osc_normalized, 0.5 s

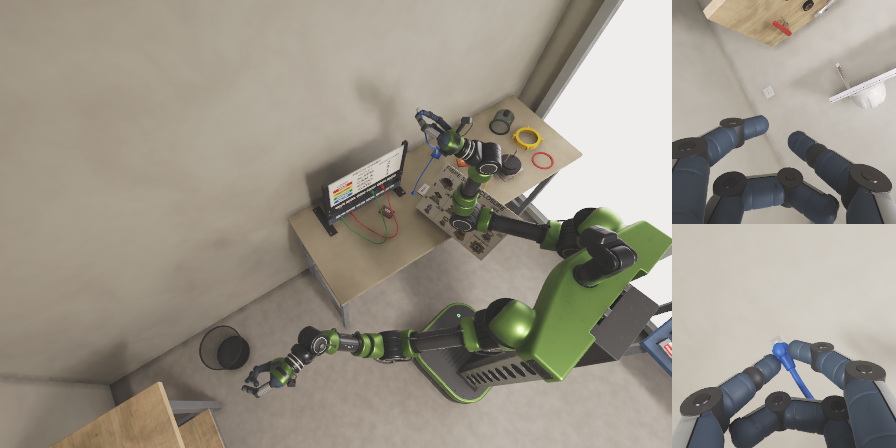R 656 0 1701, 99 3 10, 7 -87 -49, 0, tips 0 -11 146, 12 12 147, -12 -22 98. L 477 889 1371, 41 88 -26, -70 48 52, 0, tips 0 12 145, 12 -21 147, -12 22 97. Base. Camera 222 683 2552, 36 -27 -89, -66 -75 -5

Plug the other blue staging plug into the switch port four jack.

[0.026, 0.065, -0.011, -0.008, 0.004, 0.000, 1.00, 0.000, 0.000, 0.000, 0.000, 0.000, 0.000, 0.000, 0.000, 0.000, 0.021, 0.053, -0.042, -0.008, 0.004, 0.000, 1.00, 0.000, 0.000, 0.000, 0.000, 0.000, 0.000, 0.000, 0.000, 0.000, 0.394, 0.605, 0.020]
